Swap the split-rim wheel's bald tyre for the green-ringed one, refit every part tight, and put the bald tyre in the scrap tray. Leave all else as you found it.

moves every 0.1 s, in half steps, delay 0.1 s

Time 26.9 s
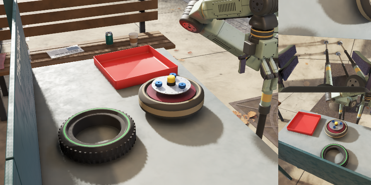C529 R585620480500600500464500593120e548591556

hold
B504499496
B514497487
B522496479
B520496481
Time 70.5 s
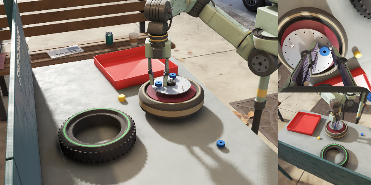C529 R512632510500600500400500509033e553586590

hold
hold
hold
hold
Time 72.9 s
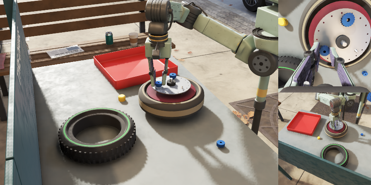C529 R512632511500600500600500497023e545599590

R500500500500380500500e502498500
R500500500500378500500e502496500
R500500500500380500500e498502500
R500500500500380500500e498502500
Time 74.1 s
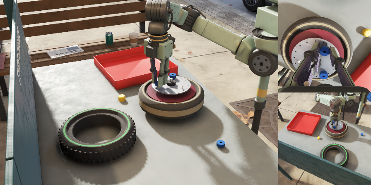C529 R512632510500600500423500564023e544602589

hold
R500498500500550500510e512476503
R500496500500600500508
R502496500500620500500
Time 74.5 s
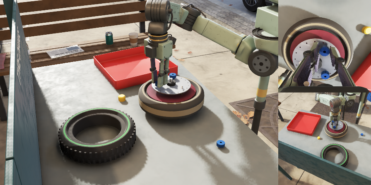C529 R512632511500600500435500576027e544601589

R500498500500622500500e528450503
R500500500500622500500
R500498500500622500500e514476501
R500500500498622500500e503496503
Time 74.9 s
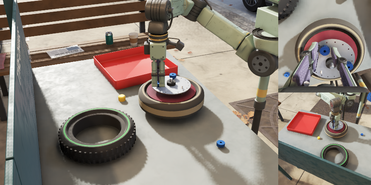C529 R512631510500600501519500598031e550590590

R500502500498622500500e501500502
R500500500500622500500e498506501
R500498500500622500500e500500500
R500500500500622500500e502498500
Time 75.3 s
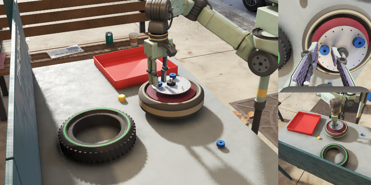C529 R512631510500600500589500546031e550590590

R500500500500622500500e498506501
R500500500500622500500e500500500
R500500500500622500500e500498500
R500500500500620500500e498506501
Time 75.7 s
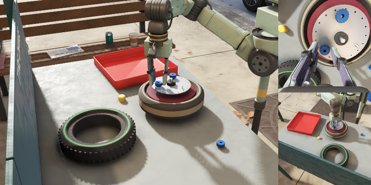C529 R512631511500600500592500460031e550590590

R500502500500624500500e502498500
R500500500500620500500e502498500
R500498500500622500500e498504501
R500500500500622500500e500500500
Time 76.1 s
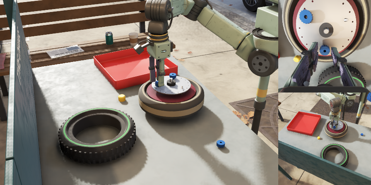C529 R512631511500600500526500403031e551590590

R500502500500622500500e500500500
R500502500500624500500e504496501
R500504500500622500500e501500502
R500502500500622500500e496506501
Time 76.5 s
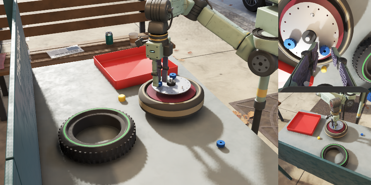C529 R512632511500600500440500420031e551590590

R500502498500604500486e498502500
R500500500500520500500
R500500500500432500500
R500500500500386500500e474546498
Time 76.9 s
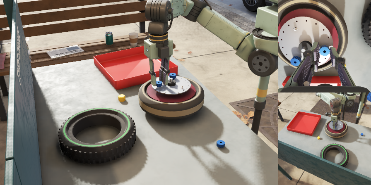C529 R512632510500600500413500450024e550591590

R500500500500378500500
R500500500500376500500e488524499
R500500500500380500492e496506499
R500498500500376500500e500500500
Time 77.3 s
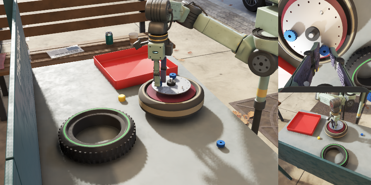C529 R512632510500600500485500401023e546598590

R500498500500380500500e502496500
R500498500500380500500e500500500
R500498500500376500500e500500500
R500498500500376500500e498506500
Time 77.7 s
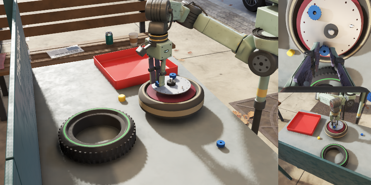C529 R512632510500600500567500426023e546598590

R500500500500378500500e502498500
R500500500500378500500e500500500
R500500500500376500500e502496500
R498500500500378500500e502496500
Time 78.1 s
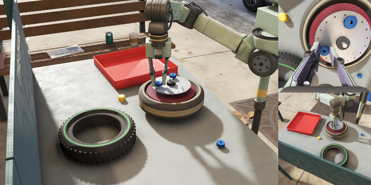C529 R512632510500600500600500507023e546599590

R498500500500380500500e500500500
R498500500500378500500e502496500
R500500500500378500500e498504500
R500500500500378500500e498502500
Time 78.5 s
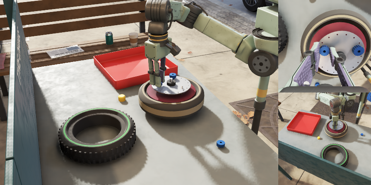C529 R512632511500600500557500582023e546598590

R500500500500378500500e496506499
R500500500500378500500e502496500
R500500500500378500500e496508499
R500500498500378500500e500500500
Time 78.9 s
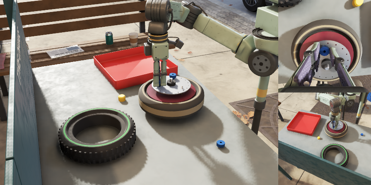C529 R512632511500600500473500596023e545599590

R500500498500384500500
R500500498500428500500e494510499
R500500500500472500500
hold
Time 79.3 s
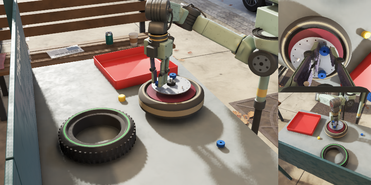C529 R512632511500600500419500559023e544601589

hold
R500498498500550500510
R500498498500600500508
R500498500500620500500e528452504
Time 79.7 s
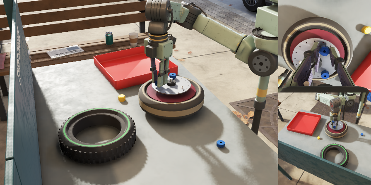C529 R512632510500600500435500576024e545599589

R500498500500622500500
R500498500500620500500e516472502
R500500500500622500500e510484502
R500500500500624500500e503498503
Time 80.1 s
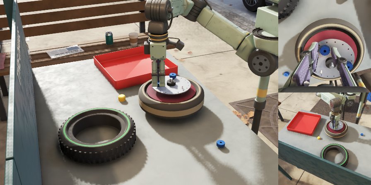C529 R512631510500600500507500600031e550590590

R500500500500624500500e500506502
R500500500500622502500e501500502
R500500500500620500500e500502502
R500500500500620500500e498504501
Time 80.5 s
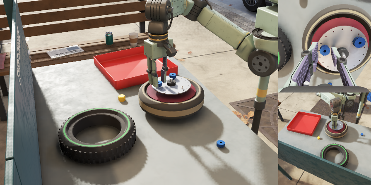C529 R512631510500600500588500547031e550590590

R500500500500622500500e500500500
R500500500500622500500e501500502
R500500500500624500500e506494501
R500500500500622500500e500500500
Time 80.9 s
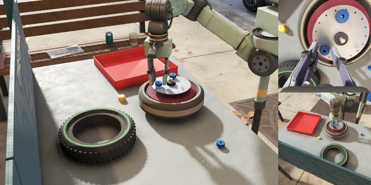C529 R512631510500600500592500460031e550590590

R500500500500624500500e498506501
R500500500500624500500e502498500
R500500500500620500500e501500502
R500500500500620500500e498504501
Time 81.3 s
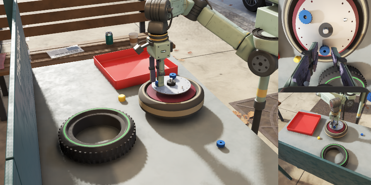C529 R512631511500600500525500403031e550590590

R500502500500620500500e500500500
R500502500500620500500e500500500
R500502500500620500500e500500500
R500502500500624500500e498502500
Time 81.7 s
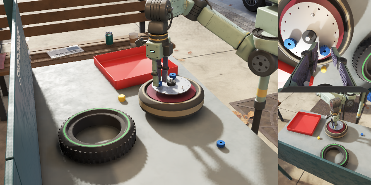C529 R512631511500600500450500413031e550590590

R500500500500606500486
R500500500500522500500
R500498500500432500500e482532500
R500500500500388500500
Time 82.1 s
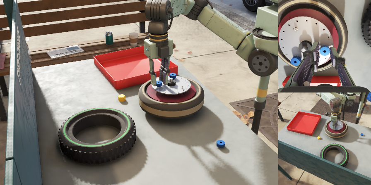C529 R512632511500600500414500450024e551589590

R500500500500378500500
R500500500500376500500e481532495
R500500500500378500492e490516498
R500500500500380500500e500500500
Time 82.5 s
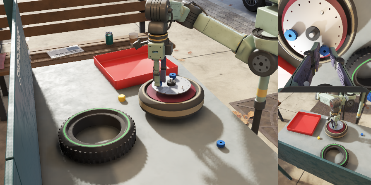C529 R512632510500600500484500401023e546598590

R500500500500380500500e500502500
R500500500500378500500e502496500
R500500500500378500500e502496500
R500500500500376500500e501498502
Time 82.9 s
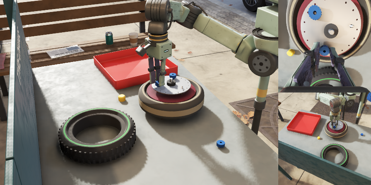C529 R512632510500600500567500426023e546598589

R500500500500380500500e502498500
R500500500500376500500e500504502
R500500500500376500500e500504502
R500500500500378500500e498506501
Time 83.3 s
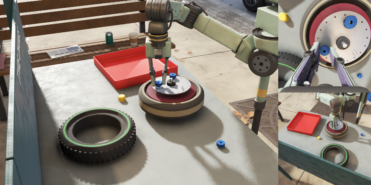C529 R512632510500600500600500507023e546598589

R500500500500380500500e502498500
R498500500500378500500e500502500
R498500500500380500500e502496500
R498500500500378500500e501498502
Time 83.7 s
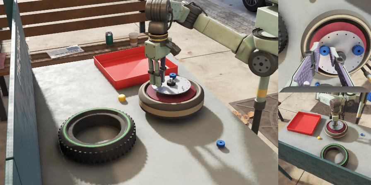C529 R512631511500600500558500581023e546599589

R500500500500376500500e500502502
R500500500500378500500e502498500
R500500500500378500500e498504500
R500500500500378500500
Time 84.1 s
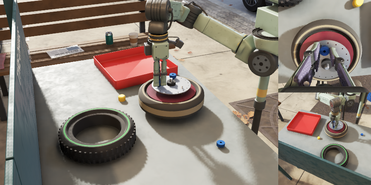C529 R512631511500600500472500596023e546598590

R500500500500386500500e494510499
R500500498500426500500e504492501
hold
hold
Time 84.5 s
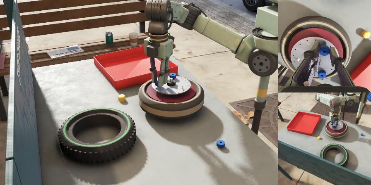C529 R512631511500600500419500559023e545600589

R500500500500500500500
hold
R500500500500508500510
R500500498500550500508
R500500500500594500500e522460503
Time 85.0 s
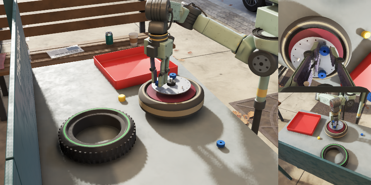C529 R512631510500600500423500564025e545599589

R500498502500616500500
R500498500500620500500
R500500500500624500500e514476501
R500500500500624500500e501498502
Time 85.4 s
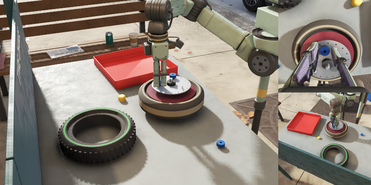C529 R512631510500600500497500600031e550590590

R500500500498620500500e501500502
R500500500500622500500e500502500
R500500500500622500500e498504500
R500500500500620500500e500500500
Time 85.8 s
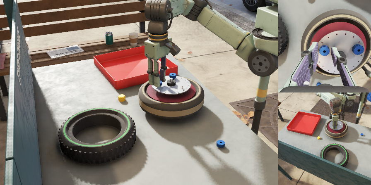C529 R512631511500600500576500564031e550590590

R500500500500620500500e500500502
R500500500500624500500e500500500
R500500500500622500500e500500500
R500500500500622500500e500502500
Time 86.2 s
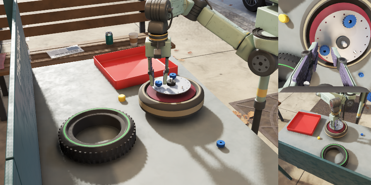C529 R512631510500600500598500480031e550590590

R500500500500620500500e500500500
R500500500500624500500e498502500
R500500500500622500500e500500500
R500500500500622500500e502498500
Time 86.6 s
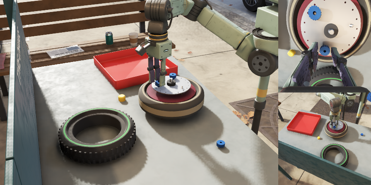C529 R512631511500600500546500411031e550590590

R500500500500620500500e498504500
R500500500500624500500e500500500
R500502500500620500500e502496500
R500500500500624500500e500498500
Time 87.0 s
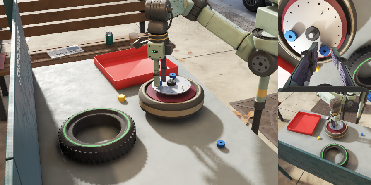C529 R512631511500600500459500409031e550590590

R500500500500622500500e500498500
R500500500500606500486e494508499
R500500500500520500500
R500500498500432500500e476542498
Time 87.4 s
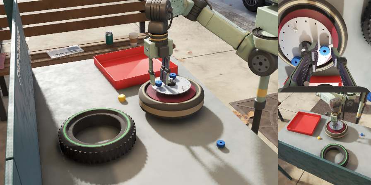C529 R512631511500600500407500462030e550590590

R500500500500388500500
R500500500500380500500e484528496
R500500500500376500500e492516498
R500500500500378500492e500500500
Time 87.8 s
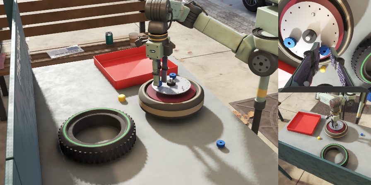C529 R512631510500600500462500407023e546598590

R500500500500376500500e500500500
R500500500500380500500e502498500
R500500500500378500500e502498500
R500500500500378502500e500500500
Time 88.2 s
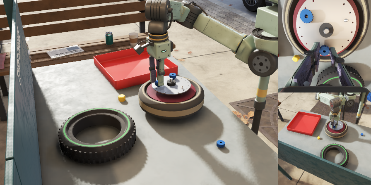C529 R512631510500600500549500413023e546598589

R500500500500378502500e498504501
R500500500500380500500e498504500
R500500500500378500500e502496500
R500500500500380500500e498504500
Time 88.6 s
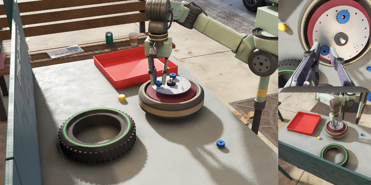C529 R512631510500600500599500483023e545599589

R498500500500376500500e502496500
R498500500500378500500e500500500
R498500500500380502500e502498500
R498500500500380500500e502496500
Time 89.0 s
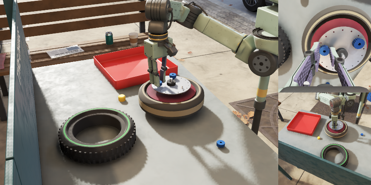C529 R512631511500600500574500567023e546598589

R498500500500378500500e500500500
R500500500500380502500e500502502
R500500500500378502500e496508499
R500500498500378500500e502498500
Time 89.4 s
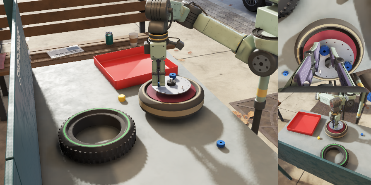C529 R512631511500600500494500600023e546598589

R500502498500376500500e496508499
R500502498500384500500
R500502500500428500500
R500502500500474500500
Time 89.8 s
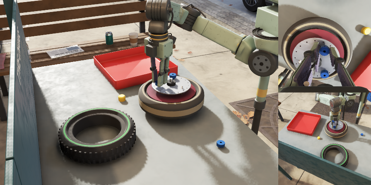C529 R512631511499600500422500563023e544601589

hold
hold
R500502498500550498510
R500502498500600500508e521458505
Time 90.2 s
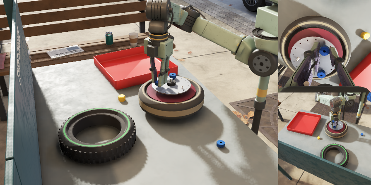C529 R512631511500600500421500561023e544602589

R500500500500622500500
R501498502500620500500
R500500500498624500500
R500500500498624500500e516474502
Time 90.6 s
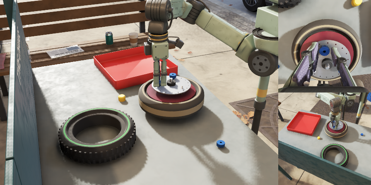C529 R512631511500600500485499599031e548593590

R500500500500622500500e504494501
R500500500500622500500e502498500
R500500500500622500500e500500500
R500498500500624500500e500500500
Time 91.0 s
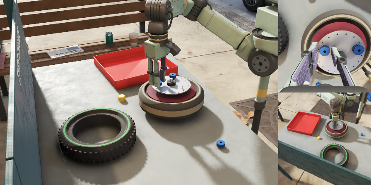C529 R512631510500600500576500565031e550590590

R500500500500620500500e498502500
R500500500500622500500e500500500
R500500500500622500500e502498500
R500500500500622500500e500502502
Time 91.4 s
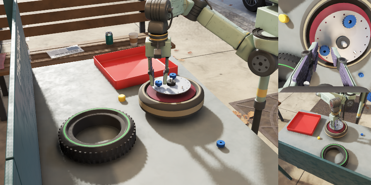C529 R512631511500600500600500493031e550590590

R500500500500624500500e500502502
R500500500500622500500e502496500
R500500500500620500500e502500500
R500500500500622500500e500500500
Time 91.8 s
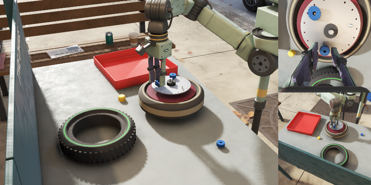C529 R512631511500600500546500411031e550590590

R500500500500620500500e500500500
R500500500500622500500e500500500
R500502500500622500500e500500500
R500500500500620500500e498502500
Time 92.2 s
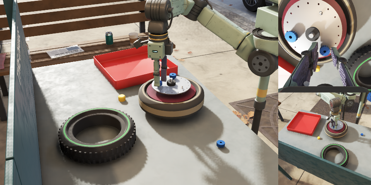C529 R512631511500600500459500409031e551590590

R500500500500620500500e500500500
R500500498500604500486e498502500
R500500500500524500500
R500500500500432500500
